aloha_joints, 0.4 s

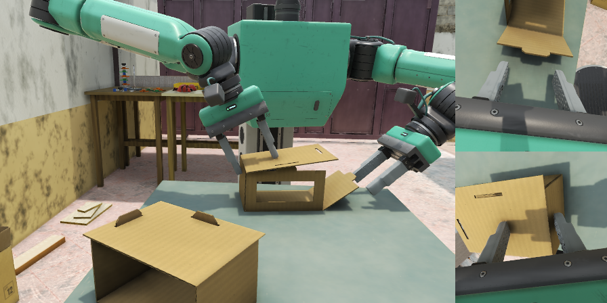R joints 119 57 -124 117 -67 53 -125, 524 -215 83, 7 42 -91, -12 -90 -43, 60. L joints 80 37 -89 103 -68 48 -45, 549 -4 38, -9 -73 -67, -99 13 0, 60. Torso joints 554. Camera 1132 -382 254, -95 18 -24, 19 98 1
[1.394, 0.653, -1.558, 1.796, -1.184, 0.834, -0.785, 0.55, 2.069, 1.003, -2.162, 2.035, -1.161, 0.932, -2.183, 0.55, 0.554]

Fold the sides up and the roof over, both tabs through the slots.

[1.402, 0.565, -1.573, 1.778, -1.231, 0.797, -0.705, 0.55, 2.069, 1.002, -2.163, 2.035, -1.163, 0.931, -2.181, 0.55, 0.554]
